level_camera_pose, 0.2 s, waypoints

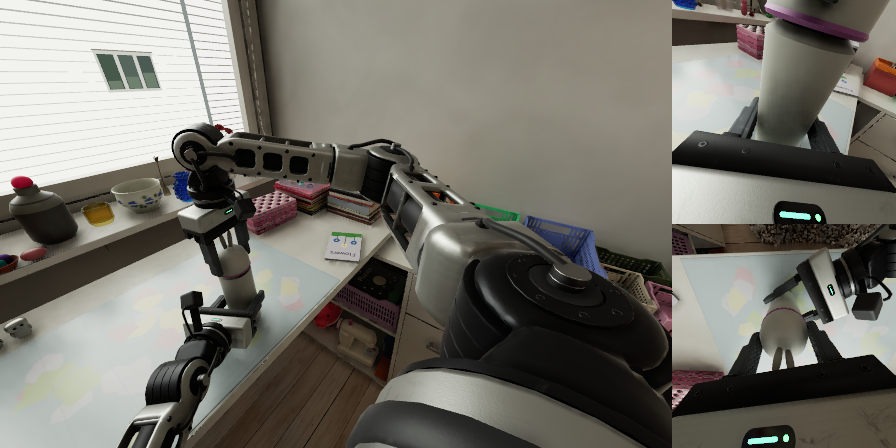R -200 301 377, 0 100 0, -41 0 -91, 61. L -199 414 389, 9 21 97, 100 0 -9, 60. Camera 476, 0 51 86, 100 0 0
R450575344500600500459500409061 L450604347509521597600500491060

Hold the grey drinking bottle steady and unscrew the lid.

R450575344500600500470500405052 L450604347509521597600500491050
